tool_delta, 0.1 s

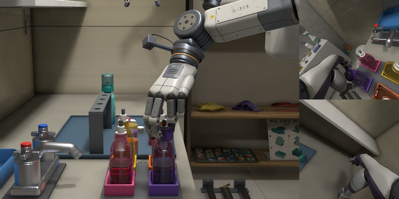R -28 -16 1771, 0 100 0, -99 0 17, 96, tips 15 -12 123, 21 106 124, 4 106 125, -13 107 122, -28 104 102. L 28 245 923, -1 100 1, 50 0 86, 46, tips 15 -16 124, 24 -77 125, 7 -77 125, -10 -40 66, -22 -39 59. Base. Camera 377, 0 19 98, 100 0 0

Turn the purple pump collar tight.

R500500500t500500500 L499499500501499437500t500500500i500500500l500500500 B500500500
